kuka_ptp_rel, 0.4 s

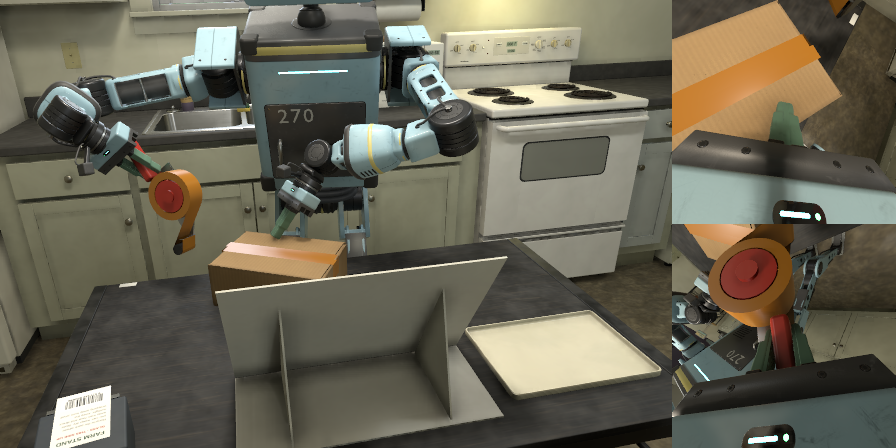R joints 66 79 -47 102 129 -102 26, 333 -372 1028, -41 61 -68, -16 -78 -61, 22. L joints 94 14 -110 119 -150 56 -116, 343 -96 870, 31 -55 -78, -88 -48 0, 0. Torso joints 465. Base. Camera 1468 49 1362, -92 0 -39, 1 100 -3

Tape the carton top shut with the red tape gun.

R: PTP_REL {A1 -3.57, A2 2.79, A3 1.07, A4 6.07, A5 -16.27, A6 19.05, A7 -10.72}
R: GRIP(0.0)
L: GRIP(0.5)
